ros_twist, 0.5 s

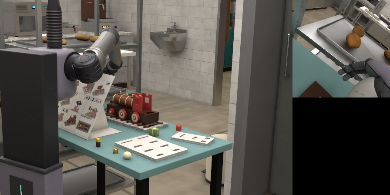R 520 141 104, -25 8 -96, 32 95 0, 70, tips 12 -2 104, 20 81 105, 5 80 106, -9 34 55. Base. Camera -1357 -1274 615, 84 49 -22, 51 -86 2

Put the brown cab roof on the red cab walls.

twist: {linear: {x: 0.000, y: 0.002, z: -0.038}, angular: {x: -0.01, y: 0.00, z: -0.04}}
gripper: {position: 0.070}
thumb: {thumb_x: 0.000, thumb_y: 0.000, thumb_z: 0.000}
index: {index_x: 0.000, index_y: 0.000, index_z: 0.000}
middle: {middle_x: 0.000, middle_y: 0.000, middle_z: 0.000}
ring: {ring_x: 0.000, ring_y: 0.000, ring_z: 0.000}
cmd_vel: {linear: {x: 0.000, y: 0.000}, angular: {z: 0.000}}
